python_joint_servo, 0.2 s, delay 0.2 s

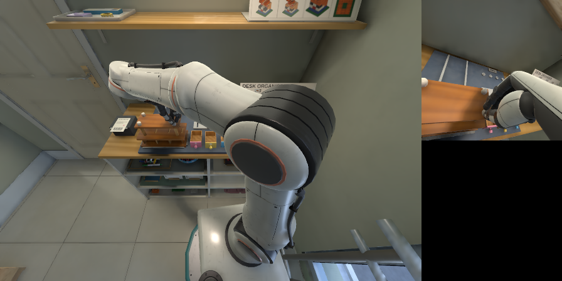R joints -42 7 97 -63 86 65, 541 267 205, 0 -1 -100, 81 -59 0, 0, tips 22 58 177, 34 75 178, 9 78 178, -14 57 94, -30 55 85. Torso joints 393. Base. Camera 17 148 655, 64 -8 -77, -12 -99 0
arm.servo_j([-0.740, 0.121, 1.701, -1.106, 1.495, 1.132])
arm.gripper.move(0.000)
arm.move_thumb(0.022, 0.058, 0.177)
arm.move_index(0.034, 0.075, 0.178)
arm.move_middle(0.009, 0.078, 0.178)
arm.move_ring(-0.014, 0.057, 0.094)
arm.move_little(-0.030, 0.055, 0.085)
torso.move(0.393)
base.move(0.000, 0.000, 0.000)

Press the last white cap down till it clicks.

arm.servo_j([-0.740, 0.124, 1.724, -1.101, 1.469, 1.159])
arm.move_thumb(0.022, 0.064, 0.174)
arm.move_index(0.033, 0.074, 0.177)
arm.move_middle(0.009, 0.074, 0.176)
arm.move_ring(-0.014, 0.058, 0.088)
arm.move_little(-0.030, 0.056, 0.080)
